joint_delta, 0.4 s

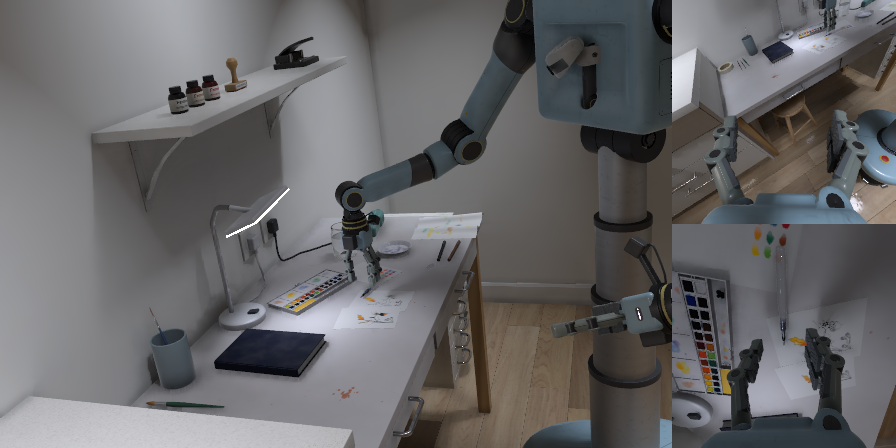R joints 20 21 59 20 -81 -45, 458 -431 47, -1 0 -100, -57 82 0, 55. L joints 3 41 77 -72 73 -109, 455 344 236, 37 -83 -42, -92 -27 -30, 104. Torso joints 587. Camera 1112 1073 781, -35 -88 -33, -90 41 -15

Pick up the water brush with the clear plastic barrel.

R489506502507509498487 L500500501500500500500
